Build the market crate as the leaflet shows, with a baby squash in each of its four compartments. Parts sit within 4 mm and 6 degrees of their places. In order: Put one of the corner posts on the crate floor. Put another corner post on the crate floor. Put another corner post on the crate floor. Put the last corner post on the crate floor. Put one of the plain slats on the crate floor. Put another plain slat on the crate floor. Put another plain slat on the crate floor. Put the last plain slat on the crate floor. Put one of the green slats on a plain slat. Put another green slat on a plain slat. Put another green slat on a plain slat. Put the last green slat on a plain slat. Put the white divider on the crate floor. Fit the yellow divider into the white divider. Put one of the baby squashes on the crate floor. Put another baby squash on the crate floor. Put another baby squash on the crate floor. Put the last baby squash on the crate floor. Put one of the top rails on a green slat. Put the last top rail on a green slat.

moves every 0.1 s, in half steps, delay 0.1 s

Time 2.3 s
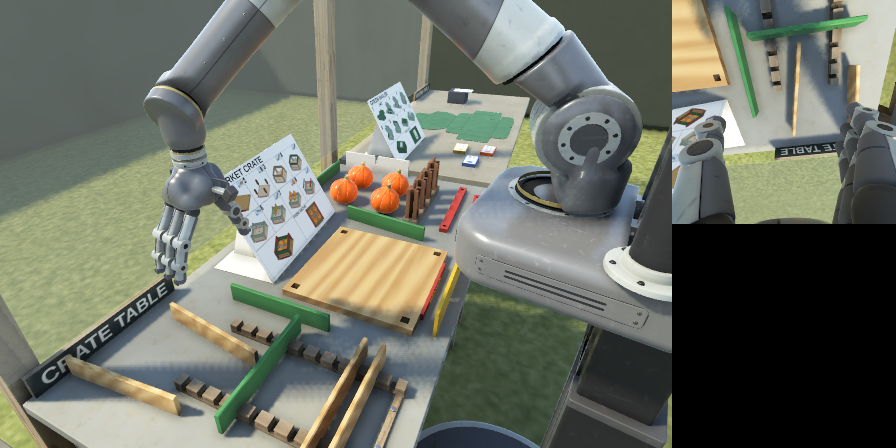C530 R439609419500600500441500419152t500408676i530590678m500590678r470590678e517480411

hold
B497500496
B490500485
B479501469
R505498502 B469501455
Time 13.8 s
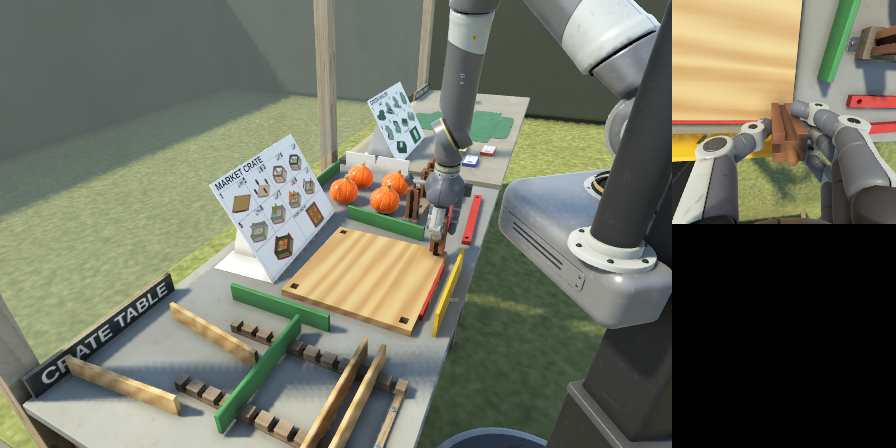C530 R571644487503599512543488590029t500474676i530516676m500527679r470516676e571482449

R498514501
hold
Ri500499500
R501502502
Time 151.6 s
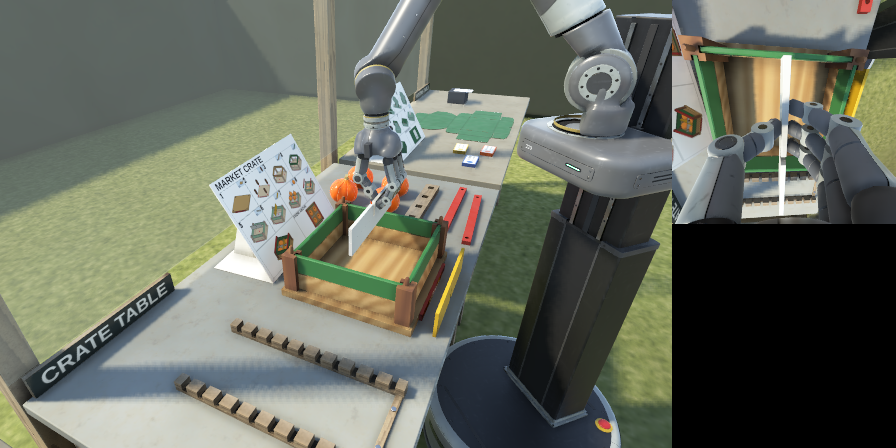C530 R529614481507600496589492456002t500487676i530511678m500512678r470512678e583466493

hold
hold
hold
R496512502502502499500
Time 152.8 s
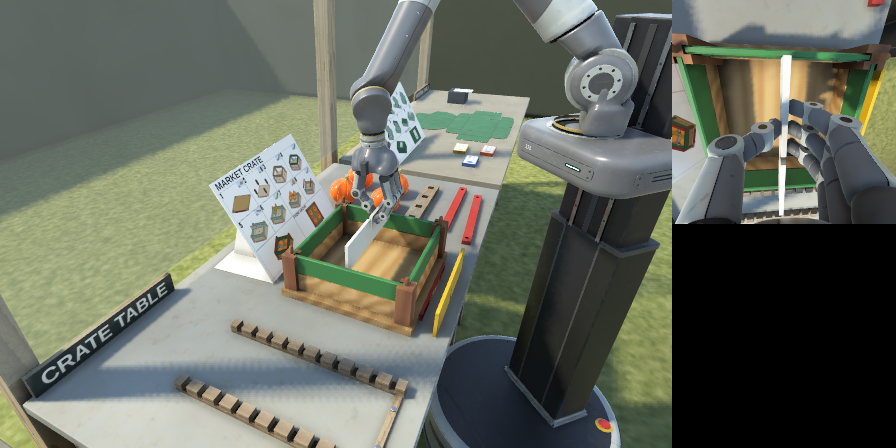C530 R528624482508600498588492454002t500487676i530511678m500512678r470512678e575473493

hold
hold
R502518499
R502540499500498500500
R500564500
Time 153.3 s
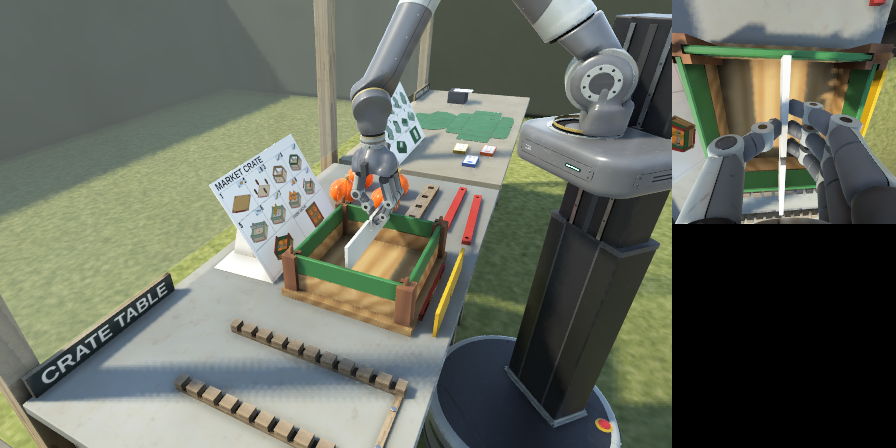C530 R528628482508600498588492454002t500487676i530511678m500512678r470512678e572475494

R498578501
R502574499
R503556501
R500532500
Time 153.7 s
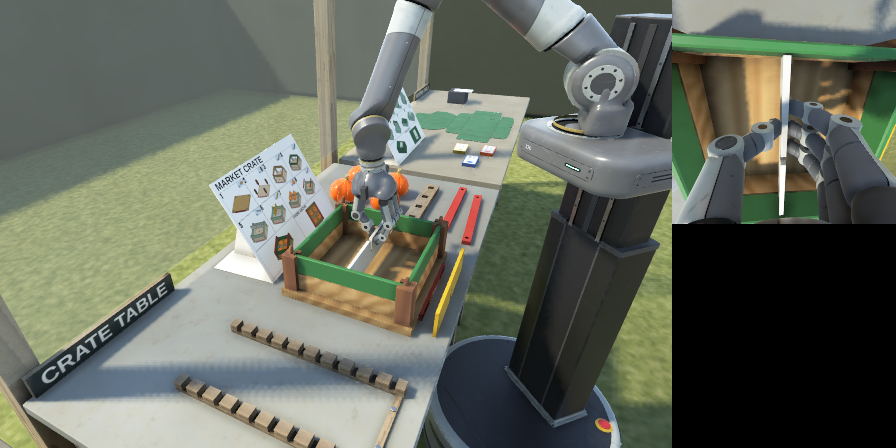C530 R528643482509600498589492454002t500487676i530511678m500512678r470512678e563486494

R500514500
hold
hold
hold
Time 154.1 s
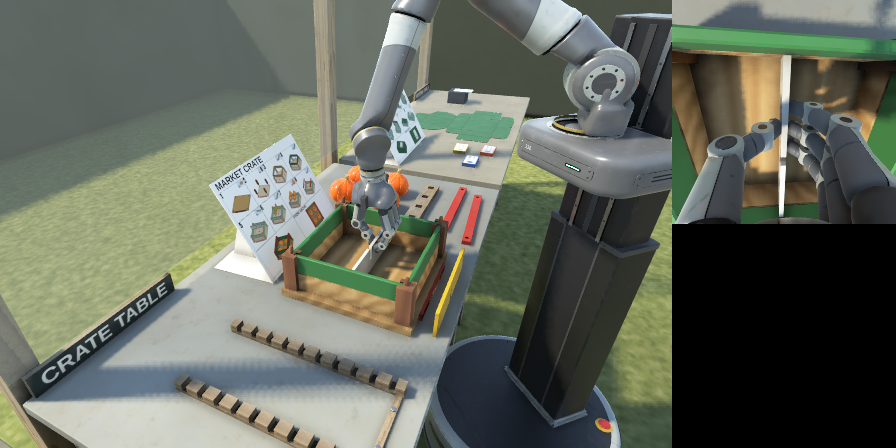C530 R528646482508600498589492454002t500487676i530511679m500512678r470512678e562487494

Rt500514494i500492497m500491496r500492497
Rt500501500i500499500m500499500r500499500
Rt500498500i500501500m500501500r500501500
Rt500497500i500503500m500503500r500503500
Rt500497499i500504499m500504499r500504499
Rt500493499i500509499m500508499r500508499
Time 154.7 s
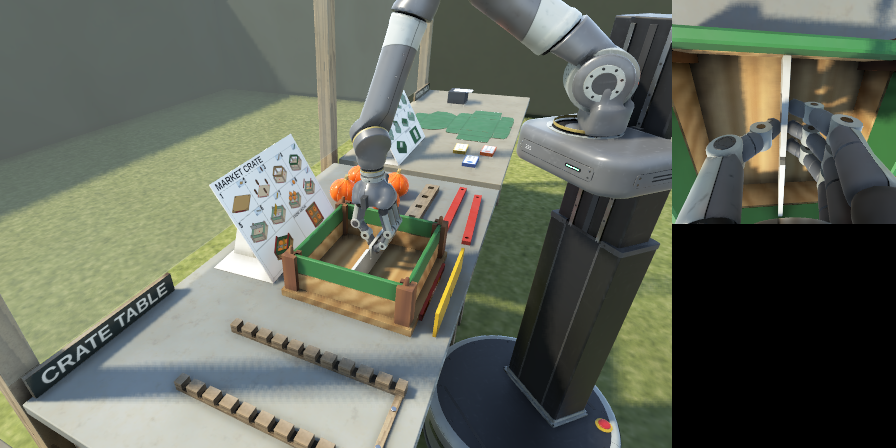C530 R528646482508600498589492454007t500484676i530514679m500514678r470515678e562487494

Rt500488499i500512499m500511500r500511500
Rt500490500r500509501
Ri500506500
Ri500502500
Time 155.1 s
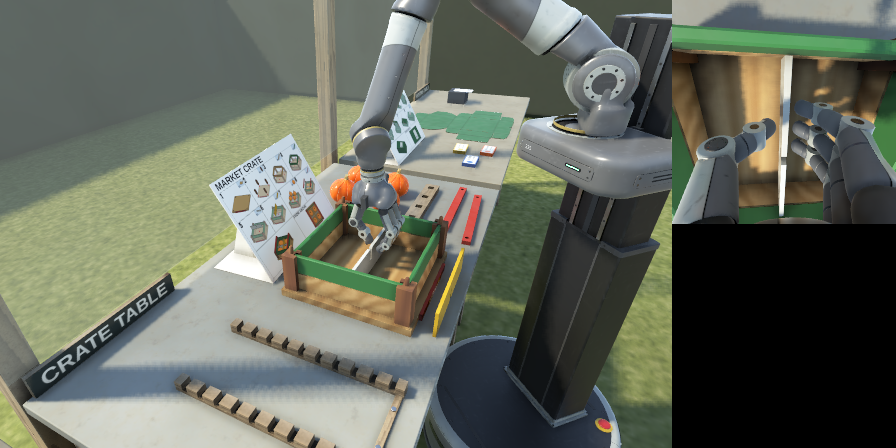C530 R528646482508600498589492454027t500474675i530525678m500524678r470525678e562487494

R500498500
hold
R500488500
R500472500
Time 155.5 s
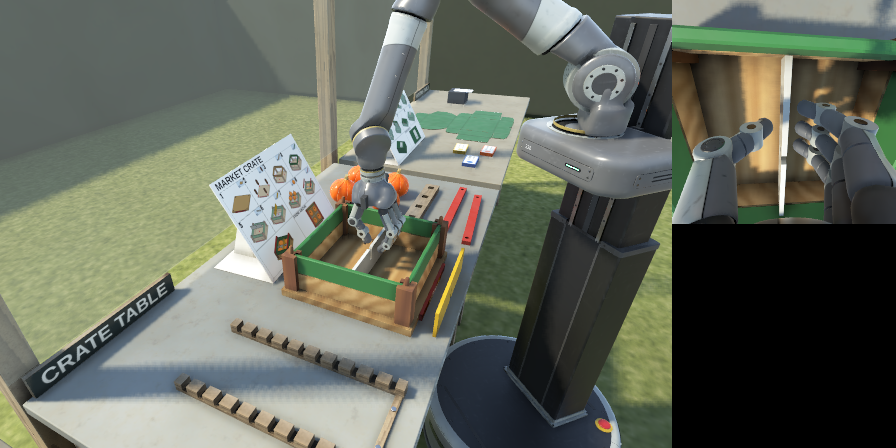C530 R528646482508600499589492454030t500472676i530526678m500526678r470525678e562487494

R502446495500508500500
R501420484500524500500
R500420469499542498500
R502442454496562497500
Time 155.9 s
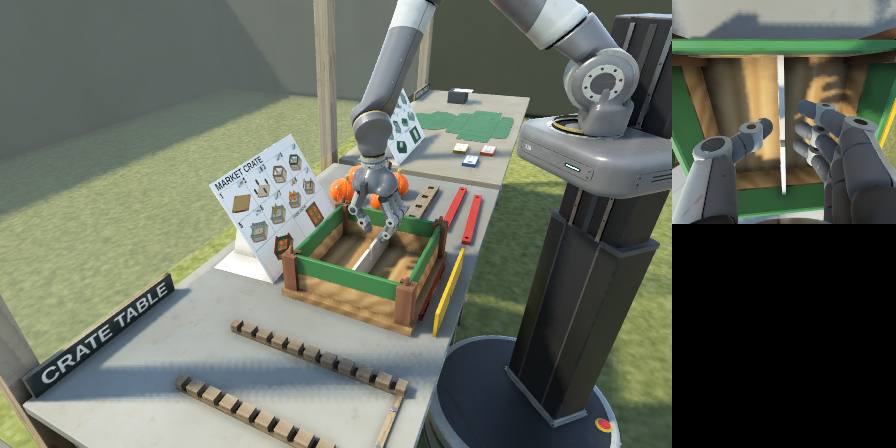C530 R528632479507600497582493443030t500472676i530526678m500526678r470526678e571476491

R499466445496574497500
R499482440497578499500
R501492439497578499500
R503496438497576499500e501488448
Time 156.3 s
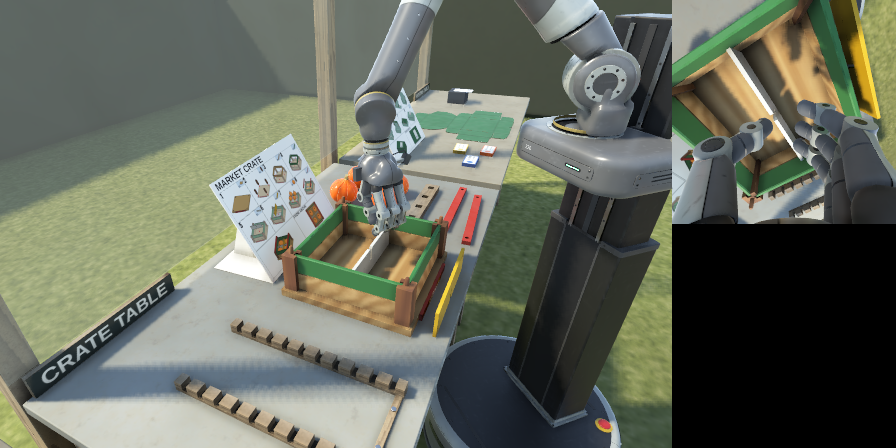C530 R528625467505600492539490408030t500472676i530526678m500526678r470526678e574471483

R508500440497576499500
R513500440496576502500
R520500441496578502500
R528498444498578501500
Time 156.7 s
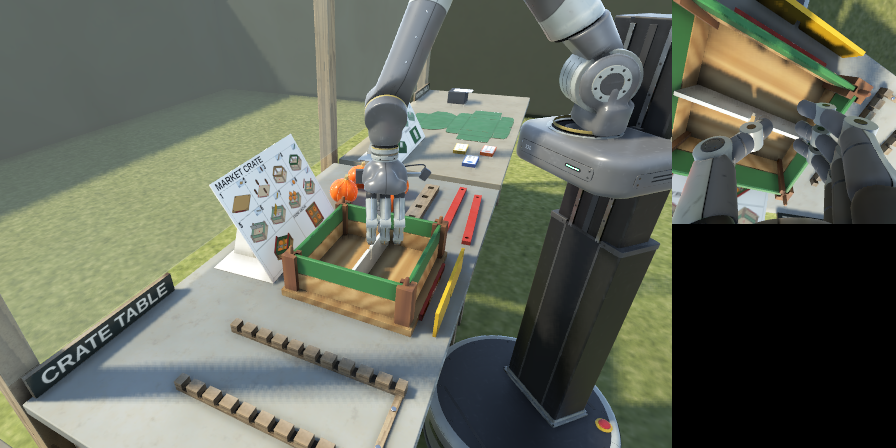C530 R531625453499599488481488403030t500472676i530526678m500526678r470526678e575468470

R534498447498576501500
R541500451498576501500
R547500459499576503500
R552500465499578503500
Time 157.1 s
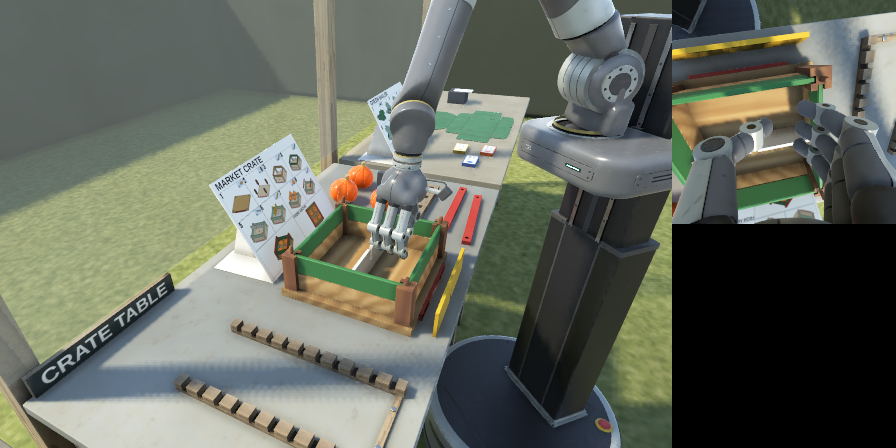C530 R539625442491599490429487431030t500472676i530526678m500526678r470526678e581464456

R554500469499576503500
R555502471499574503500
R554508474499574503500
R555514475501576502500
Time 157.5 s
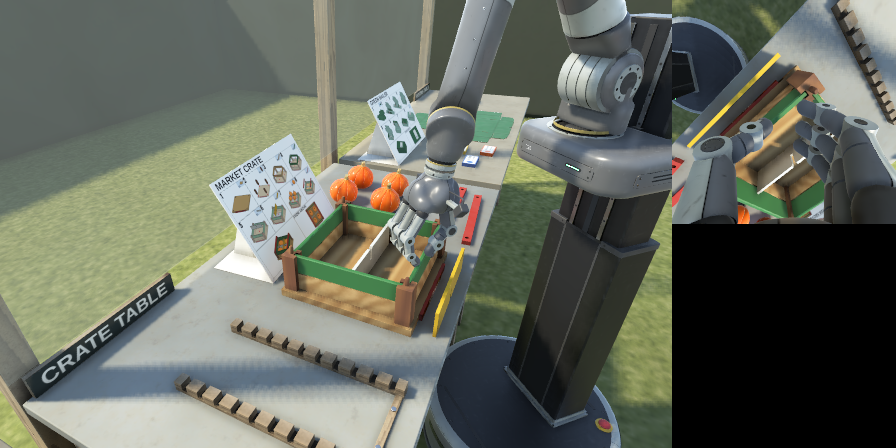C530 R550625435485599496403484482030t500472676i530526678m500526678r470526678e589462442

R553528476501576502500
R548548474501572502500
R536562482503556501500
R518560491503530501500e435550494
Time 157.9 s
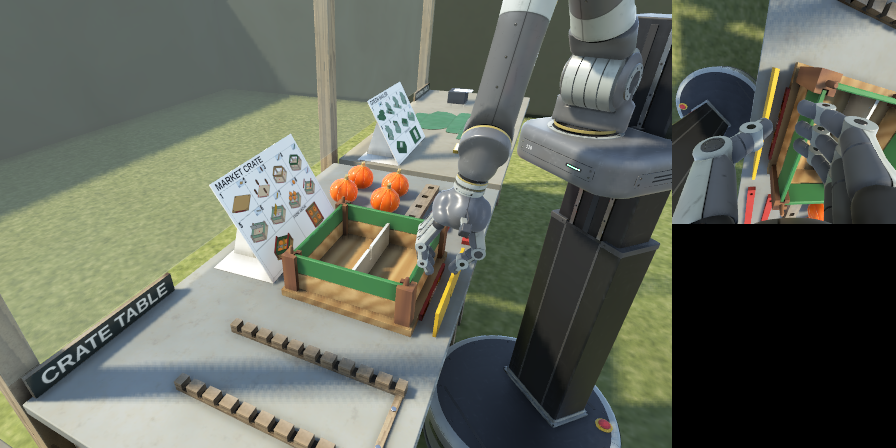C530 R562634430484599506408483536030t500472676i530526678m500526678r470526678e588470427

R505544497e435538521
R501522502497500499500e464520518
R502508499e487506509
Re496502504
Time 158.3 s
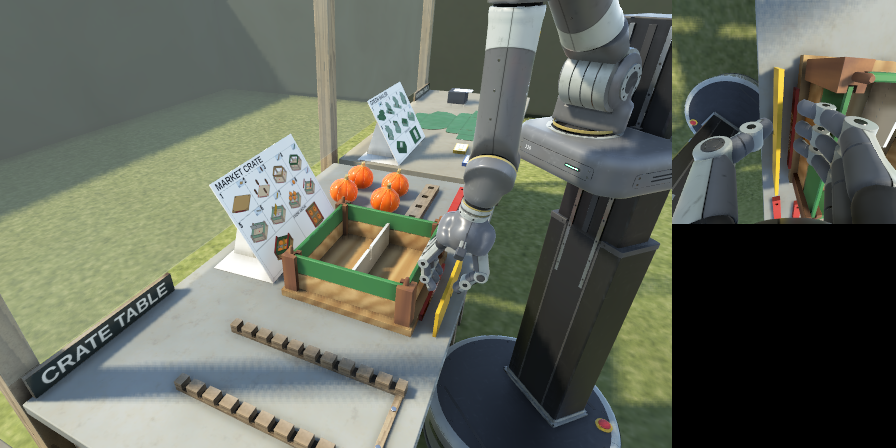C530 R563642430485598508412483543030t500472676i530526678m500526678r470526678e579475430

R500500500500500500500
hold
hold
R500514500t500505500i500495500m500495500r500494500
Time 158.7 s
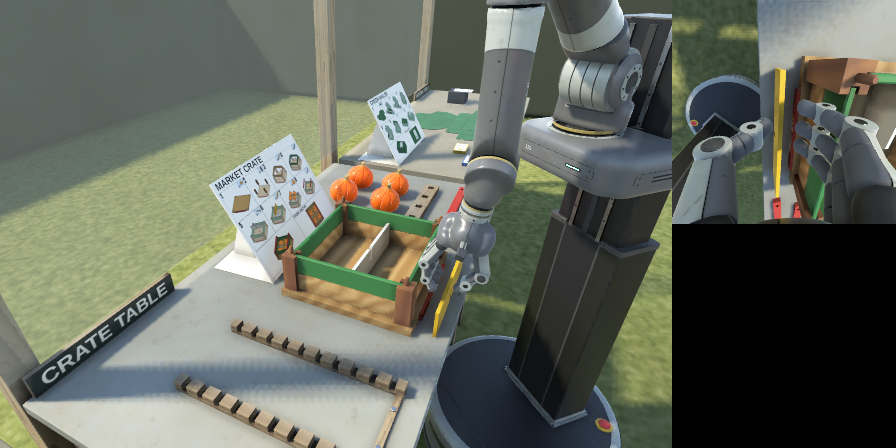C530 R563642430485598508412483543030t500472676i530526678m500526678r470526678e579475430

R498530501
R498540501m500495500
R501542502498502501500t500505500i500495500m500495500r500494500
R502528499t500505500i500495500m500495500r500494500
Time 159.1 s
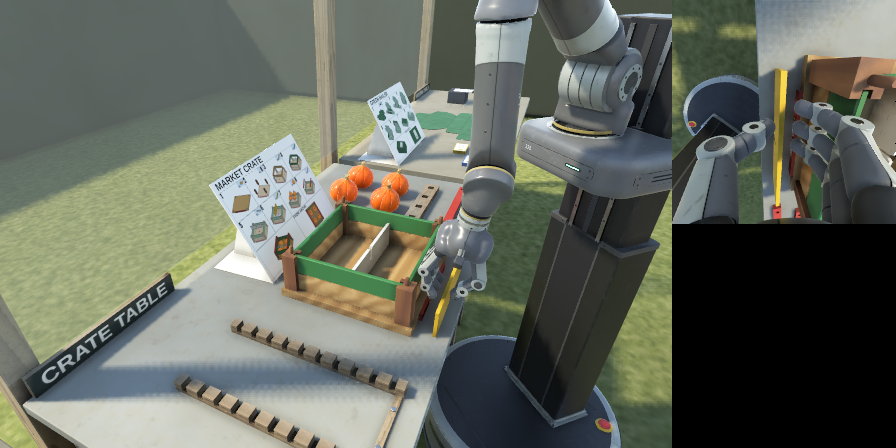C530 R563649430485598508412483543021t500477676i530521678m500521678r470520678e570483431

R500510500500500500500i500495500m500495500r500494500
R500502500t500505500i500495500m500495500r500494500
Rt500504500i500495500m500495500r500494500
Rt500504500i500495500m500495500r500494500
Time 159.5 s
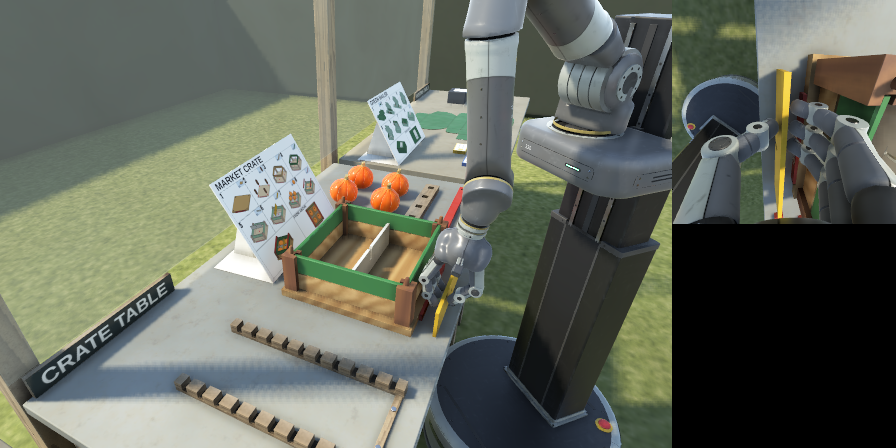C530 R563651430484598508412483544010t500482676i530515678m500515678r470513678e568485431

Rt500502500i500495500m500495500r500497499
Rt500499500i500495500m500495500r500499499
Ri500495500m500499500
Rt500507498i500498499m500497499r500495499
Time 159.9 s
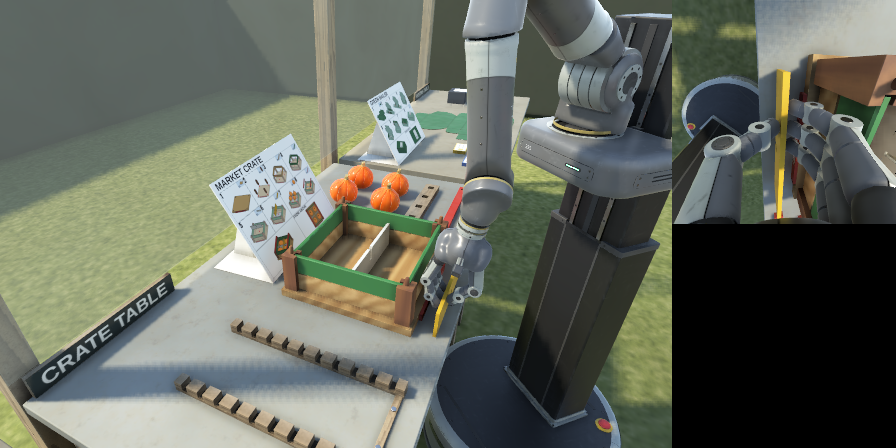C530 R563651430484598508412483544005t500482676i530511678m500511679r470511678e568485431

Rt500518492i500494496m500493496r500490496
R500498500t500527487i500489494m500487494r500485494
R500480500t500528485i500487493m500486493r500484493
R500462500t500527486
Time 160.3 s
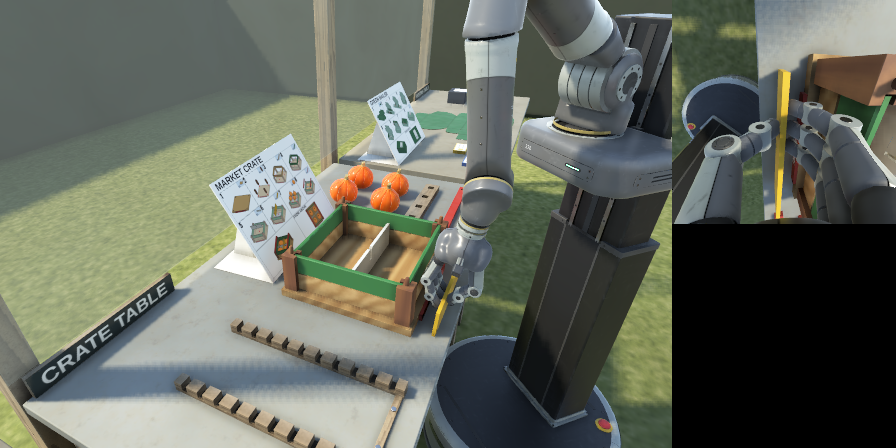C530 R563651430485598508412483544002t500484675i530510678m500510678r470510678e570483431

R499452503500502500500
R499450503500504500500e554452496
R499450503500504500500e558454491
R500450504502506499500e573456475
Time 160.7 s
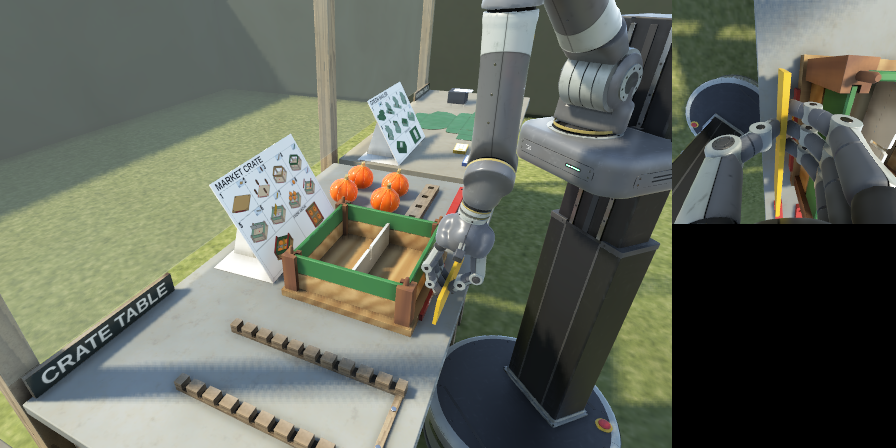C530 R563640430484598508413483546002t500485675i530510677m500510678r470509678e582472431

R502458504502508499500e578470455
R499470503500508500500e576484442
R497476504500510500500e570496439
R498478505500510500500e567502442
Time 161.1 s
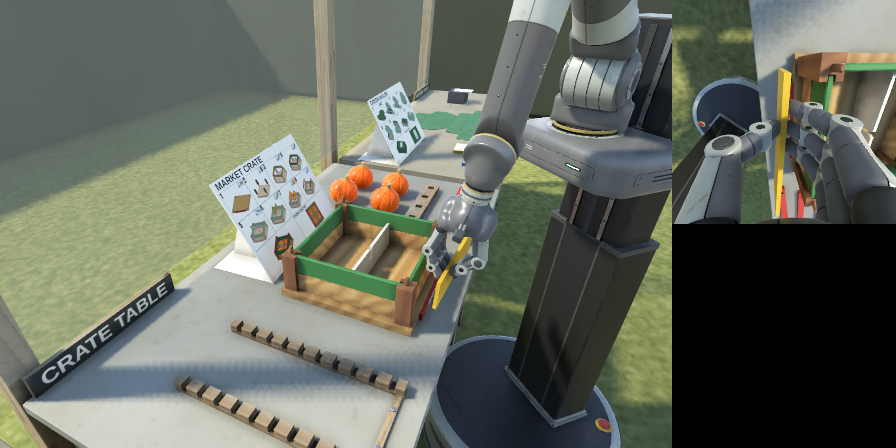C530 R563632431485599508415483551002t500485675i530510677m500510678r470509678e598467421

R498478505500510500500e559502453
R498478505502510499500e550502466
R498476505502512499500e542498477
R496476506500512500500e537498484
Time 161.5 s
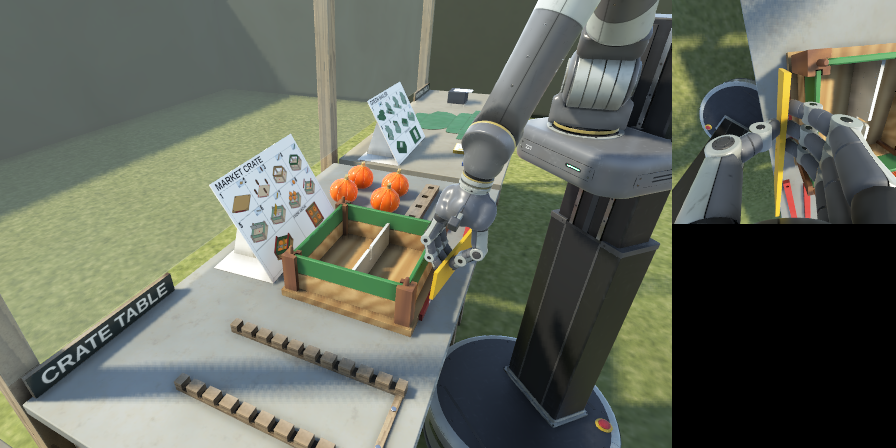C530 R562626432486599509420484558002t500485675i530510677m500510678r470509678e609466415

R499478507500510500500e530496489
R499478507502510499500e529496495
R495468512501516497500e530490503
R487440533499534498500e537476522
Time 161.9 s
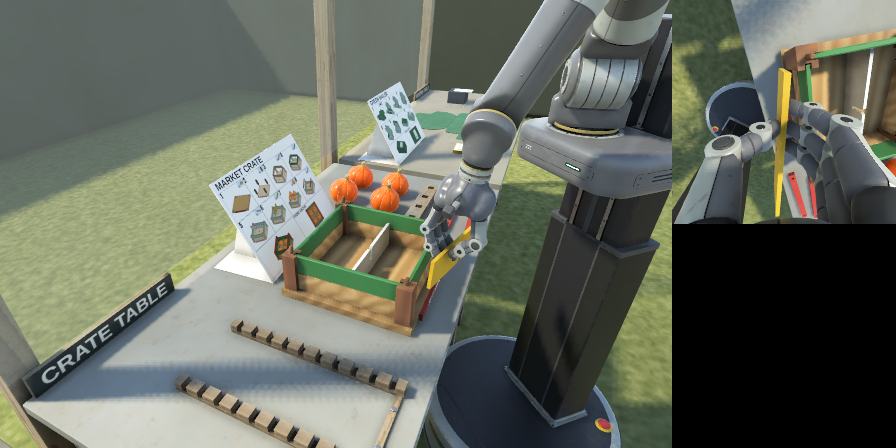C530 R562621433488599510425484565002t500485675i530510677m500510678r470509678e616465414

R479420557497550499500e535464543
R471438586496558497500e496476542
R457466603498560496500e457498521
R440488605499560498500e429520501
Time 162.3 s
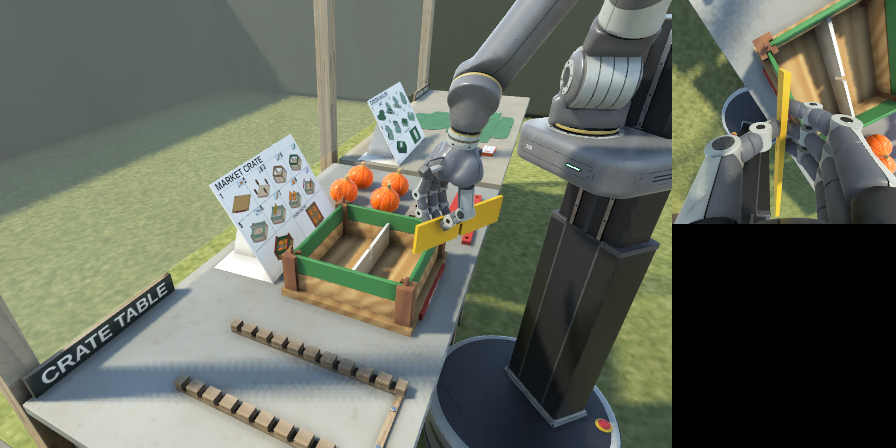C530 R557607448493599511455487588002t500485675i530510677m500510678r470509678e615459423

R431498601499560498500i500487495r500484492
R416500588497560499500
R398500573497560499500
R386502554497560499500
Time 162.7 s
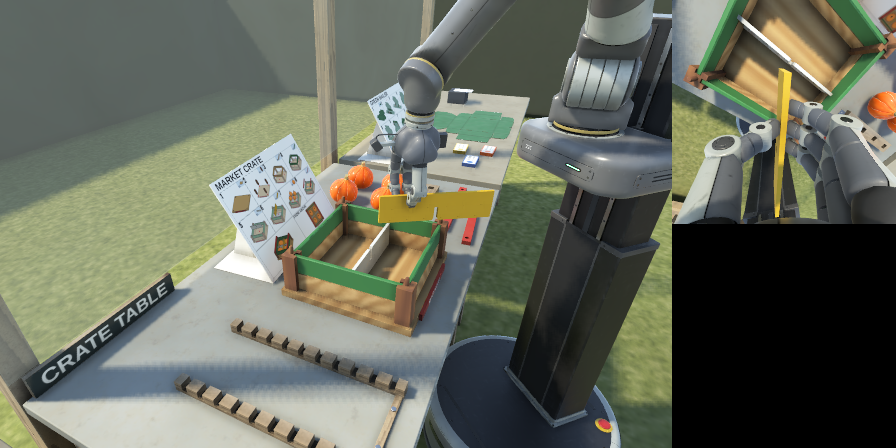C530 R539606469500600510499490600002t500485675i530510677m500510678r470509678e594470421

R383504538496560502500
R389514528497548504500
R401528524499534503500
R434540515499520503500
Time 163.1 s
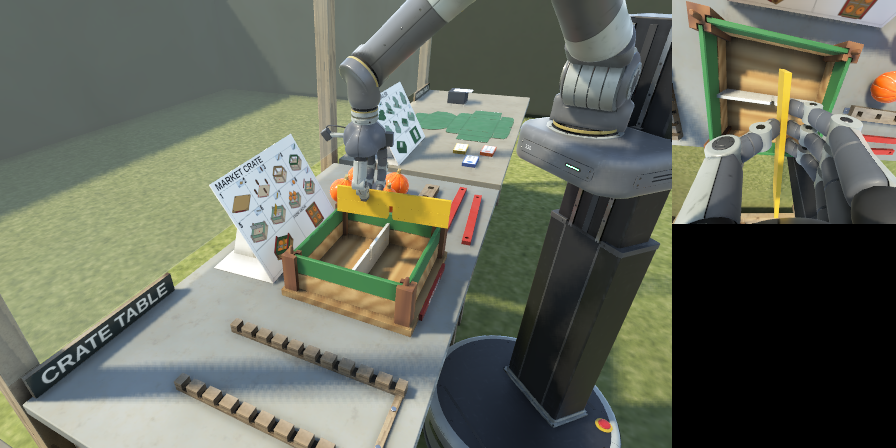C530 R514609477504600507539492592002t500485675i530510678m500510678r470509678e573487420

R471544505
R496530500
R502512499
R502504499
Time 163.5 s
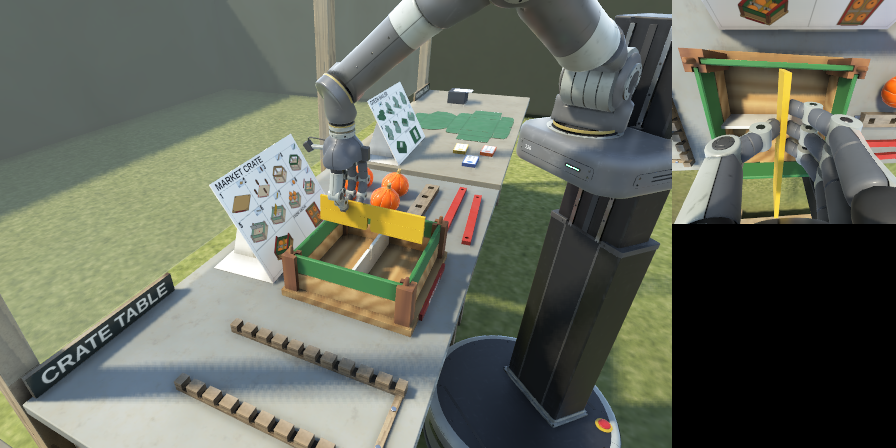C530 R508616478504600507544492589002t500485675i530510678m500510678r470509678e569492421

hold
hold
hold
hold
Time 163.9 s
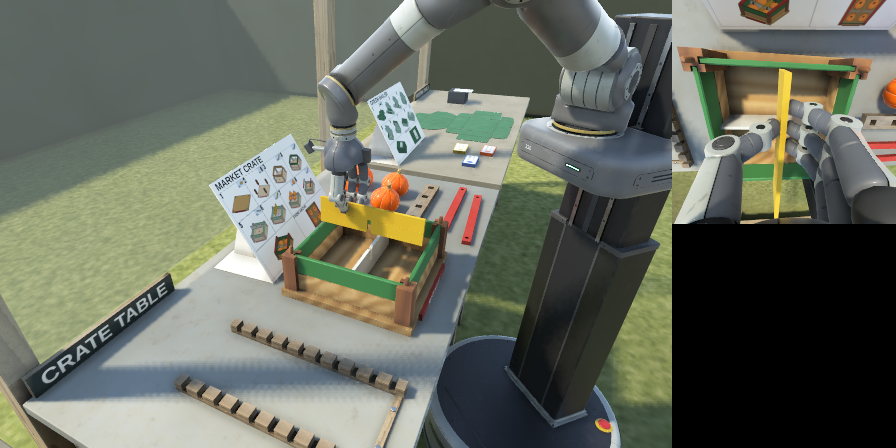C530 R508617478503600507544493589002t500485675i530510678m500510678r470509678e569492421

R499516498504498496500
R498532496507496492500
R498536496506498495500
R500530500
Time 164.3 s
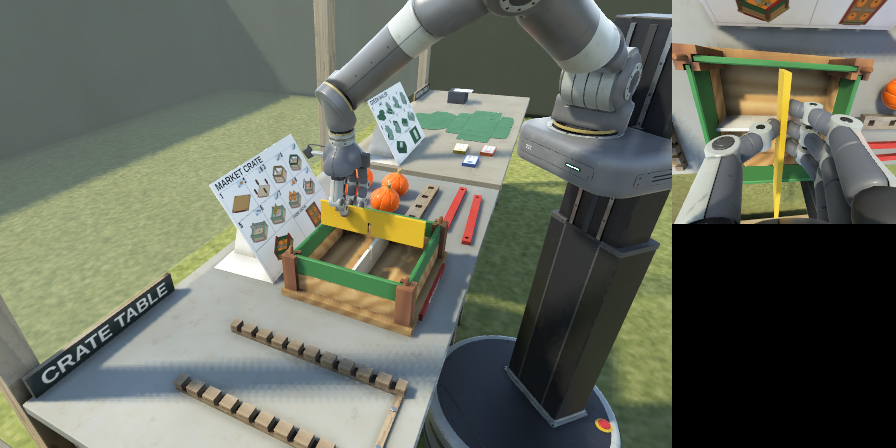C530 R508621478506599510542488590002t500485675i530510678m500510678r470509678e567498419

R501520502
R500510500
hold
hold
